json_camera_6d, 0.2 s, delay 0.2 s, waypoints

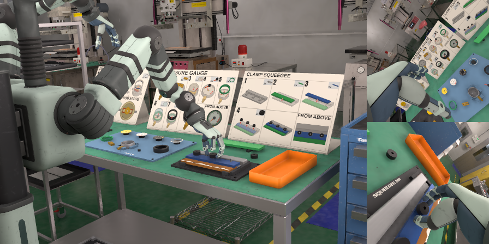R 100 106 1430, 6 97 24, 77 11 -63, 34, tips 13 16 104, 20 63 105, 5 63 105, -8 34 55. L -284 -288 1586, 6 97 24, -64 22 -74, 81, tips 13 10 103, 18 -89 104, 3 -89 105, -11 -90 102. Base. Camera 1298, -6 -97 -24
{"right": {"position": [0.100, 0.106, 1.430], "rotation": [0.634, -0.225, 0.740, 0.771, 0.109, -0.628], "gripper": 0.034, "thumb": [0.013, 0.016, 0.104], "index": [0.020, 0.063, 0.105], "middle": [0.005, 0.063, 0.105], "ring": [-0.008, 0.034, 0.055]}, "left": {"position": [-0.284, -0.288, 1.586], "rotation": [0.768, 0.108, -0.632, -0.638, 0.219, -0.738], "gripper": 0.081, "thumb": [0.013, 0.010, 0.103], "index": [0.018, -0.089, 0.104], "middle": [0.003, -0.089, 0.105], "ring": [-0.011, -0.090, 0.102]}, "base": [0.000, 0.000, 0.000]}

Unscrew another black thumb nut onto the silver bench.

{"right": {"position": [0.102, 0.107, 1.428], "rotation": [0.995, -0.048, -0.082, -0.068, 0.242, -0.968], "gripper": 0.035, "thumb": [0.013, 0.016, 0.104], "index": [0.020, 0.062, 0.105], "middle": [0.005, 0.063, 0.105], "ring": [-0.008, 0.034, 0.055]}, "left": {"position": [-0.283, -0.288, 1.585], "rotation": [0.768, 0.107, -0.632, -0.638, 0.220, -0.738], "gripper": 0.081, "thumb": [0.013, 0.010, 0.103], "index": [0.018, -0.089, 0.104], "middle": [0.003, -0.089, 0.105], "ring": [-0.011, -0.090, 0.102]}, "base": [0.000, 0.000, 0.000]}
